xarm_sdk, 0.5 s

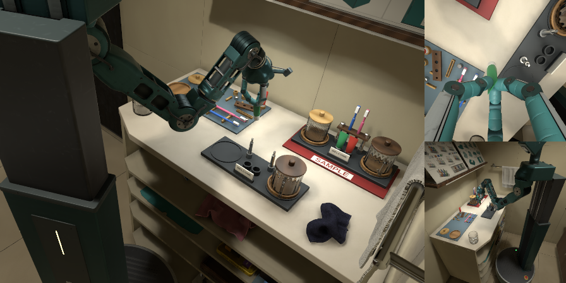R 388 -405 198, 9 -10 -99, -88 46 -13, 2, tips 0 -13 152, 6 4 150, -6 4 150. Base. Camera -616 -427 821, 77 12 -63, 22 -97 8
arm.set_servo_cartesian([388.2, -404.7, 198.0, -172.5, -2.6, -117.9])
arm.set_gripper_position(9)
arm.move_thumb(0.0, -12.7, 152.3)
arm.move_index(6.1, 3.5, 150.3)
arm.move_middle(-6.4, 3.7, 149.7)
base.move(0.0, 0.0, 0.0)

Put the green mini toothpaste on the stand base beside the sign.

arm.set_servo_cartesian([262.9, -416.6, 174.5, -178.5, -0.6, -118.4])
arm.set_gripper_position(0)
arm.move_thumb(0.0, -2.2, 147.2)
arm.move_index(-3.4, -1.9, 144.6)
arm.move_middle(2.1, -0.7, 144.6)
